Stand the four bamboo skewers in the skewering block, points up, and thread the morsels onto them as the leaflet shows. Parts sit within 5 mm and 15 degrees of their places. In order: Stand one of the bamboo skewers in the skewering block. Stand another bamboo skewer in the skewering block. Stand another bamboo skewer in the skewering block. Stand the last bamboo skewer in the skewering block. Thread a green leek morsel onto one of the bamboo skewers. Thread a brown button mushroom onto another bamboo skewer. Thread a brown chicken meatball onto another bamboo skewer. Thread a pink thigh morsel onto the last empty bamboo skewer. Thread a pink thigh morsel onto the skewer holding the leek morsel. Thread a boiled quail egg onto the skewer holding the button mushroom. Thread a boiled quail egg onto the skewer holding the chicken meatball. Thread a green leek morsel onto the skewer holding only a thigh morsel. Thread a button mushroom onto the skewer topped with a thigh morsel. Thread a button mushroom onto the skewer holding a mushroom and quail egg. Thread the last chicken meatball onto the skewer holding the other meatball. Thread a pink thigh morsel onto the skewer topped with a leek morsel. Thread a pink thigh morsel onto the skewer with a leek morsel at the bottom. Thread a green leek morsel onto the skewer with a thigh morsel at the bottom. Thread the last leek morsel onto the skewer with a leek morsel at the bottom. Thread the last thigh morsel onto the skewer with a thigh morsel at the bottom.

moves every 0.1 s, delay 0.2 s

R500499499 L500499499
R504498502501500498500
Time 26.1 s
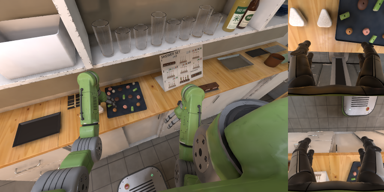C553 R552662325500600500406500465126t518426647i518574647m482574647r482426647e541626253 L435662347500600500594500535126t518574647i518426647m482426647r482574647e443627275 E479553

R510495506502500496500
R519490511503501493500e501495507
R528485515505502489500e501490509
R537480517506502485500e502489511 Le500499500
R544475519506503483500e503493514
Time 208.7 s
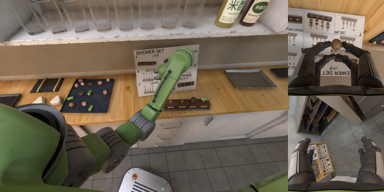C552 R660638220542566438430568524126t518426647i518574647m482574647r482426647e567624230 L528613375487580558403500478024t518520647i518481646m482493643r482507643e497619299 E519552

L549486473500510499500
L541493470499508499500
L530498472499506499500
L520500476499505499500
L511501483498503500500
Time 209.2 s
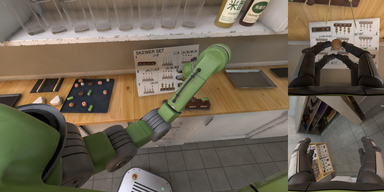C552 R660638220542566438430567524126t518426647i518574647m482574647r482426647e566624231 L555605363497581559400500494024t518520647i518481646m482493643r482507643e511609296 E519552

L506501490
L502500496
L500500498
hold
hold
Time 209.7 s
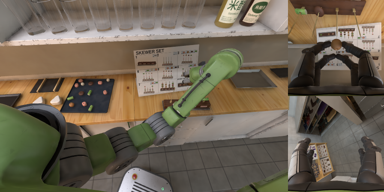C552 R660638220542566438430567524126t518426647i518574647m482574647r482426647e567624231 L560606357498582557400500498024t518520647i518481646m482493643r482507643e514608292 E519552

hold
hold
L498499500
L497499500
hold
L498499499
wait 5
L498501499
L498503499
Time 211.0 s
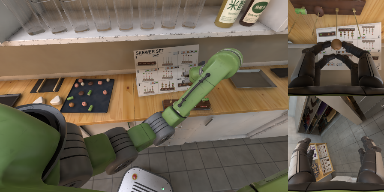C552 R660638220542566438430567524126t518426647i518574647m482574647r482426647e567624231 L560606357499582557400500498024t518520647i518481646m482493643r482507643e513608292 E519552

L499505499
L499506499
L498506499
L498506499
L499504499
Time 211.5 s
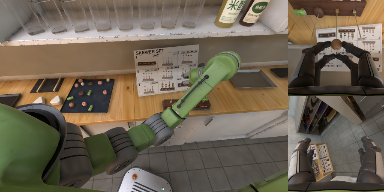C552 R660638220542566438430567524126t518426647i518574647m482574647r482426647e567624231 L560608357499582557400500498024t518520647i518481646m482493643r482507643e513609291 E519552

L499503499
hold
L498500499
hold
hold
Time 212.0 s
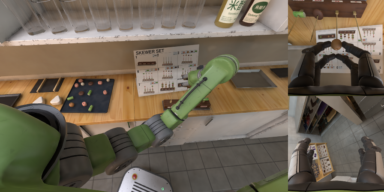C552 R660638220542566438430567524126t518426647i518574647m482574647r482426647e567624231 L560610357499582557400500498024t518520647i518481646m482493643r482507643e512611291 E519552

L499507499
L499516499
L499528499
L499535499
L499541499
L499541499i500513496
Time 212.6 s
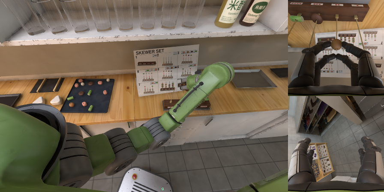C552 R660638220542566438430567524126t518426647i518574647m482574647r482426647e567624231 L560619357498582557400500498024t518520647i518481646m482493643r482507643e511615290 E519552

L499538499
L499532499t500491497i500510497
L499522499t500497499i500504499m500501500r500499500
L498513499t500501500i500500499m500499500r500501500
L498505499t500502500i500499500m500498500r500502500
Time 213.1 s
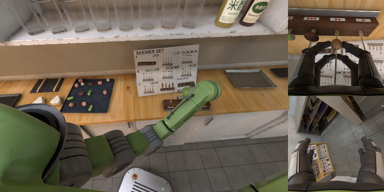C552 R660638220542566438430567524126t518426647i518574647m482574647r482426647e567624231 L560639357498582557400500498024t518520647i518480647m482493643r482507643e504625286 E519552

Lt500502500i500499500m500498500r500502500
Lt500502500i500498500m500497500r500503500
Lt500505500i500495500m500491501r500509501
Lt500506500i500493500m500485503r500515503
Lt500503500i500496500m500486503r500514503
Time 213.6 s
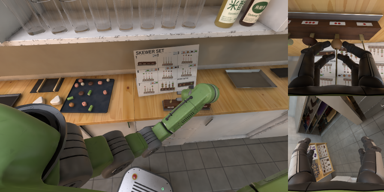C552 R660638220542566438430567524126t518426647i518574647m482574647r482426647e567624231 L560641357499582557400500498030t518523647i518478647m482490643r482510643e503626285 E519552

Li500498500m500489502r500511502
L499500498m500494501r500506501
L500500488
L500499476t500502500i500498500m500496501r500504501
L498499466501499499500i500497500
